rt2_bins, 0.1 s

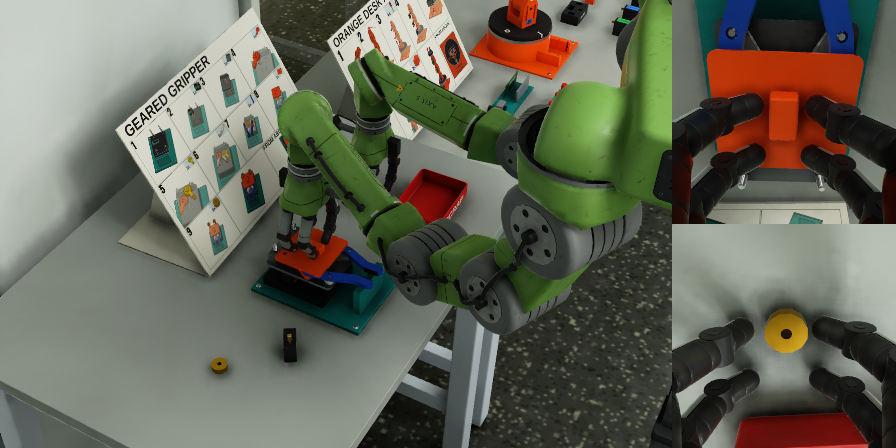R 554 -265 866, 0 0 -100, -4 -100 0, 35, tips 19 -25 147, 18 25 147, -18 24 147, -18 -25 147. L 548 -26 938, 0 0 -100, 1 100 0, 24, tips 18 20 146, 18 -20 146, -18 -20 147, -18 20 147. Base. Camera -109 1068 2130, 36 -65 -67, -88 -48 0

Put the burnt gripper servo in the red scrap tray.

0 128 128 128 128 128 128 184 128 128 128 128 128 128 128 128 128 128 128 128 128 128 130 128 128 128 191 128 131 128 128 125 128 128 125 128 128 132 128 128 128 128
